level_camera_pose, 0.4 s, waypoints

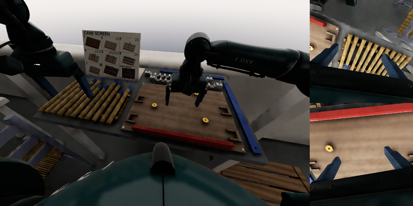R 111 305 292, 0 100 0, -100 0 5, 110. L -269 217 252, 0 100 0, -100 0 5, 110. Base. Head 3 46. Camera 420, 0 72 69, 100 0 0
R528576323500600500400500505110 L433554313500600500400500505110 B500500500 E500500

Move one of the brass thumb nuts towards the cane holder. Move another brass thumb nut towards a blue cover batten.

B567524492
